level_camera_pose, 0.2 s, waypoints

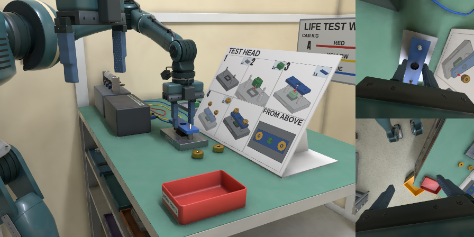R -136 69 525, 0 100 0, 46 0 89, 110. L 14 272 870, 0 100 0, 91 0 41, 39. Base. Camera 1178, 0 29 96, 100 1 0
R466517381500600500546500589110 L503568468500600500591500541039 B500500500

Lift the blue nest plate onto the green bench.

L503566468500600500591500541000
